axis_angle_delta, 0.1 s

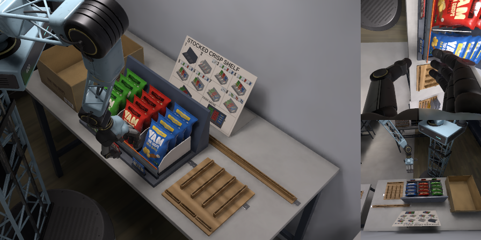R 433 -24 185, 22 25 -94, 63 70 33, 48, tips 0 -36 177, 30 35 179, 0 35 178, -30 35 178. Base. Camera 718 -1113 1472, -5 69 -72, 100 7 0

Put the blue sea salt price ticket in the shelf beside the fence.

position: -0.5 -0.7 1.9; rotation: 0.70 0.69 0.18 0.2; gripper: 6.0; thumb: 0.0 -0.6 -0.1; index: 0.0 0.5 -0.1; middle: 0.0 0.6 0.0; ring: 0.0 0.6 0.0
base: 0.0 0.0 0.0
